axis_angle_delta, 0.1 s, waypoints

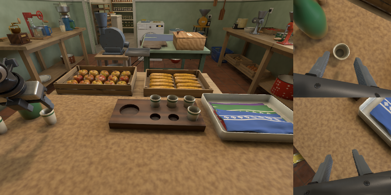R 376 -265 934, 12 40 -91, 95 -30 0, 46. L 408 477 876, 45 21 -87, 42 -91 0, 56. Base. Head 15 33. Camera 126 23 1167, 81 22 -54, 26 -97 0

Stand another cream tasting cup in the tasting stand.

right position: 0.1 0.0 0.0; rotation: -0.33 -0.07 0.94 0.5
left position: 1.3 0.6 -2.3; rotation: 0.09 1.00 -0.01 0.1
base: 0.0 0.0 0.0
head: -0.5 0.0
